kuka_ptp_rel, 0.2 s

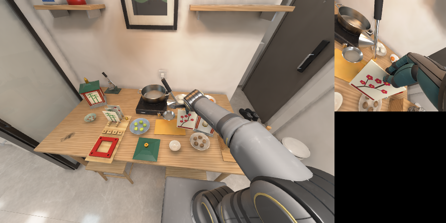R joints -22 -10 -2 120 -30 38 49, 452 96 349, 6 3 -100, 98 -18 6, 0, tips 13 35 104, 20 43 106, 5 44 105. Torso joints 565. Base. Head 6 46. Camera 20 164 789, 69 7 -72, 10 -100 0

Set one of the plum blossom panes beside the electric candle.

PTP_REL {A1 -0.01, A2 -0.02, A3 0.04, A4 0.01, A5 -0.03, A6 0.02, A7 0.06}
SET_base({forward 3.3, left -23.1, turn_left 0.00})
